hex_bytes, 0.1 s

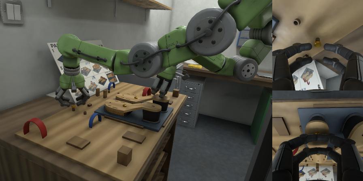R 116 277 749, -20 97 9, -41 0 -91, 0, tips 19 -5 128, 18 5 128, -18 5 130, -18 -5 131. L -245 330 722, -8 97 21, -94 0 -35, 24, tips 19 20 131, 18 -20 131, -18 -20 131, -18 20 131. Base. Camera 365, 2 33 94, 100 -7 0

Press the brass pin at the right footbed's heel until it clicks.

7C97DF7C9800800800FFF80078C83480088C8418008A784D80074D84D800800800800800800E42800800800800800800800800800800800800800800800
